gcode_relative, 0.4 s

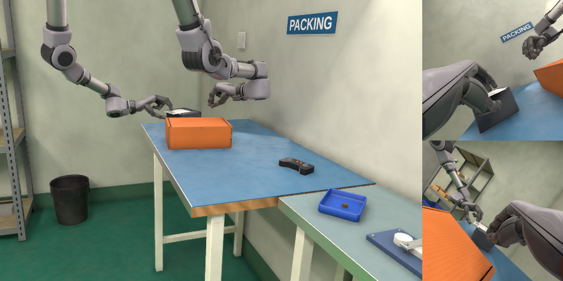R 490 -29 141, 1 65 -76, 4 76 65, 0, tips 14 43 124, 21 53 125, 5 51 125, -12 41 60, -27 39 54. L 459 196 77, 60 -58 -55, -55 20 -81, 29, tips 15 -24 124, 22 -69 126, 5 -69 126, -11 -40 66, -27 -38 60. Base. Camera -531 -857 377, 75 60 -28, 64 -77 4

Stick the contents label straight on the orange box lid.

T2 G91 G1 X12.0 Y-1.0 Z0.9 A0.0 B0.0 C0.7 S14.2
T2 M100 (thumb) 0.1 -6.1 0.0
T2 M100 (index) -1.5 8.9 -0.9
T2 M100 (middle) 0.0 6.1 0.1
